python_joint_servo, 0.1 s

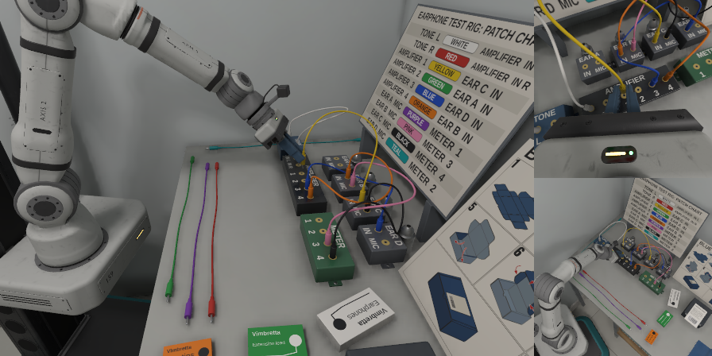R joints -29 13 115 -63 25 84, 604 202 889, 71 -5 -71, -6 -100 1, 10. Torso joints 293. Camera 640 -533 1281, -14 84 -53, 99 15 -1
arm.servo_j([-0.504, 0.226, 2.005, -1.103, 0.445, 1.475])
arm.gripper.move(0.010)
torso.move(0.293)

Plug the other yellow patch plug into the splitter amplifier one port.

arm.servo_j([-0.504, 0.232, 2.010, -1.124, 0.440, 1.497])
arm.gripper.move(0.000)
